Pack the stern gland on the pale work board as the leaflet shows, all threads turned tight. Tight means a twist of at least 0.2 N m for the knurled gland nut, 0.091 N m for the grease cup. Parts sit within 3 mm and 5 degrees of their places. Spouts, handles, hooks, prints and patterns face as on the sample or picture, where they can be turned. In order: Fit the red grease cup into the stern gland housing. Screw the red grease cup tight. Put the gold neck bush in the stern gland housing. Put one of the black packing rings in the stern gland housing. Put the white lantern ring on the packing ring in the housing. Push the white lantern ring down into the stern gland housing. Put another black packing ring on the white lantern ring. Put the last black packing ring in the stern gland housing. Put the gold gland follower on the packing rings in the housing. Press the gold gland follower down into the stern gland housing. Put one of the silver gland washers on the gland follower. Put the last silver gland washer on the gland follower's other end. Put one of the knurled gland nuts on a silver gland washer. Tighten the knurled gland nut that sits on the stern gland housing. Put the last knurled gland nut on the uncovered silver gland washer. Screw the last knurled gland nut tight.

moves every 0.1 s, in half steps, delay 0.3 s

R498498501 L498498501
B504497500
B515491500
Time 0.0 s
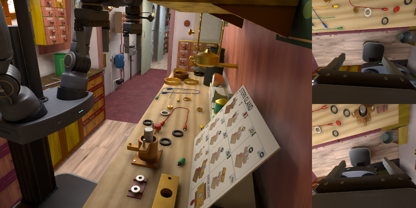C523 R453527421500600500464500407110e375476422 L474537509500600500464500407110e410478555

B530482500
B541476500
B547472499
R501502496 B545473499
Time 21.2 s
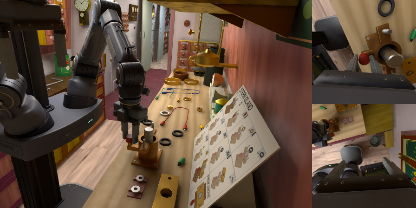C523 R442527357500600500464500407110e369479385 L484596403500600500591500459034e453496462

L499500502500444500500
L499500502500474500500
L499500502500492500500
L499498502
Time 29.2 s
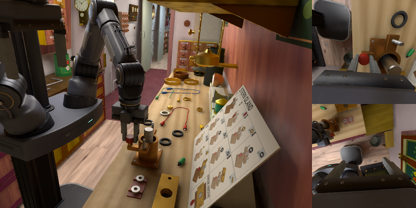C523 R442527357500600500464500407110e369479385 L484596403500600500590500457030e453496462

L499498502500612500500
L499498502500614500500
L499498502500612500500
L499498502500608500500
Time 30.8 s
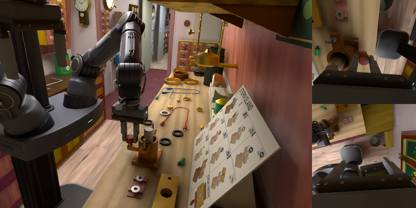C523 R442527357500600500464500407110e369479385 L484597403500600500411500546030e477507476

L499498502500612500500
L499498502500614500500
L499498502500612500500
L499498502500612500500
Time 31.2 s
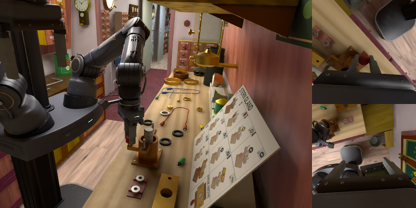C523 R442527357500600500464500407110e369478385 L484597403500600500470500595030e482513478

L499498502500608500510e519528507
L499498502500582500505
L499498502500552500500
L499498502500512500500
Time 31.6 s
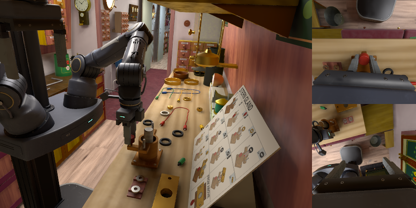C523 R442527357500600500464500407110e369479385 L484597403500600500547500589030e485517479

L499498502500474500500
L499500502500432500500
L499500502500402500500
L499498502500386500500e486480494
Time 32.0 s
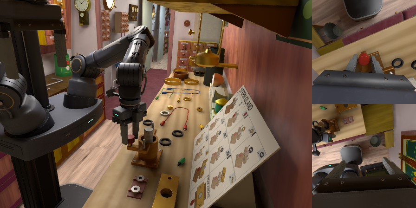C523 R442527358500600500464500407110e369479385 L484597403500600500554500584035e486518479

L499498502500382500500
L499498502500384500500
L499498502500384500500
L499498502500382500500
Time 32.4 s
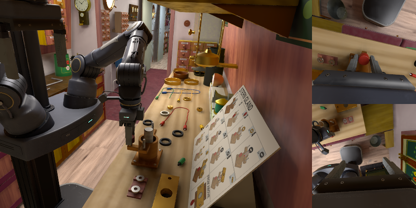C523 R442527358500600500464500407110e369479385 L484597404500600500487500599035e483514478

L499498502500382500500
L498498501500384500500e480482489
L499498502500384500500
L501498502500384500500
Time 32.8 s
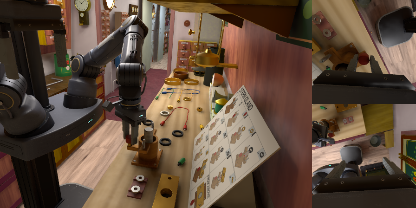C523 R442527357500600500464500407110e369479385 L484597404500600500418500557035e478508476

L499498502500384500500
L499498502500386500500
L499498502500382500500
L499498502500380500500
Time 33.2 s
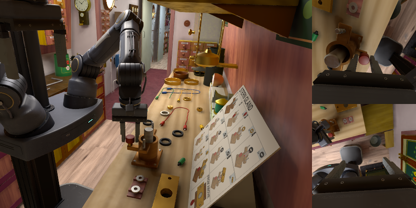C523 R442527357500600500464500407110e369479385 L484597403500600500402500479035e473504474

L499500502500380500500e477486484
L499498502500386500500
L499498502500386500500
L499498502500382500500
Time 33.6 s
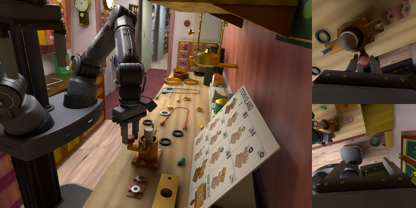C523 R442527357500600500464500407110e369478385 L484597403500600500451500413035e467500470

L501498502500382500500
L501498502500382500500
L499498502499384498500
L499498502499382498500e470494482
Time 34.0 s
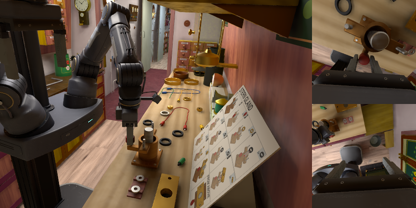C523 R442527357500600500464500407110e369478385 L484597403500600500531500405035e460498467

L499498502500384500500
L499500502500384500500
L499500502500390500491
L499498502500414500500
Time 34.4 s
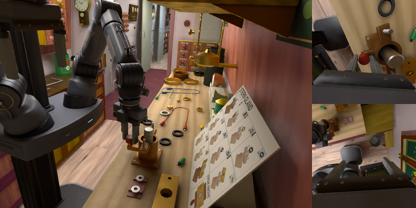C523 R442527357500600500464500407110e369479385 L484597403500600500592500460035e454496463

L499498504500444500500
L499498502500474500500
L499500502500492500500
hold
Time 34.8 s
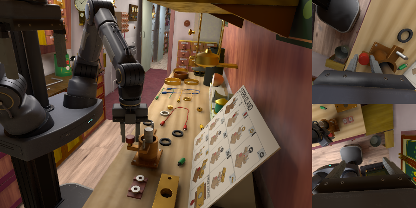C523 R442527357500600500464500407110e369479385 L484596403500600500598500520035e448495459

hold
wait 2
L499500502500544500500
L499500502500588500500
L499500502500610500500
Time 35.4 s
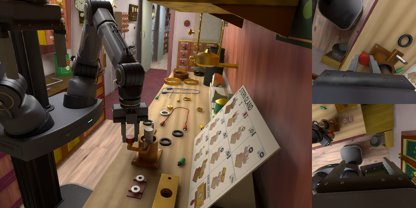C523 R442527357500600500464500407110e369479385 L484597403500600500597500524030e448495459

L499500502500612500500
L499500502500610500500e538508522
L499500502500610500500
L499500502500610500500
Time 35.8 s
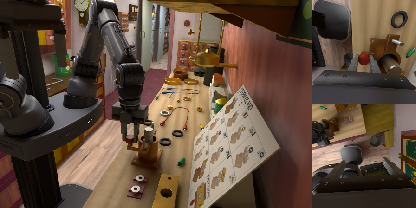C523 R442527357500600500464500407110e369479385 L484597403500600501590500456030e454496462

L499500502500610500500
L499500502500612500500
L499500502500610500500
L499500502501612502500
